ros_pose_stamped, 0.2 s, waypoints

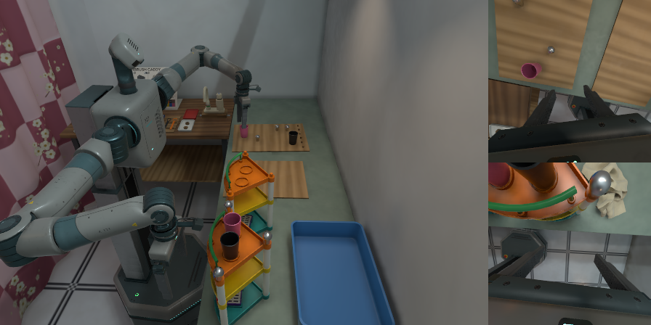R 383 -579 256, 0 0 -100, 0 -100 0, 128. L 421 448 177, -5 -5 -100, 45 -89 2, 71. Base. Camera 668 -1091 1031, -12 80 -59, 99 14 -2
right_pose: {position: {x: 0.3834, y: -0.5788, z: 0.2563}, orientation: {x: -1.000, y: 0.000, z: 0.001, w: 0.000}}
right_gripper: {position: 0.1280}
left_pose: {position: {x: 0.4209, y: 0.4478, z: 0.1766}, orientation: {x: 0.972, y: 0.231, z: -0.032, w: 0.017}}
left_gripper: {position: 0.0709}
base: {forward: 0.0000, left: 0.0000, turn_left: 0.000}

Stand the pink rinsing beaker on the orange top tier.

right_pose: {position: {x: 0.3836, y: -0.5788, z: 0.2561}, orientation: {x: -1.000, y: 0.000, z: 0.001, w: 0.000}}
left_pose: {position: {x: 0.4180, y: 0.5180, z: 0.1484}, orientation: {x: 0.987, y: 0.158, z: -0.011, w: 0.006}}
base: {forward: 0.0000, left: -0.0001, turn_left: 0.000}
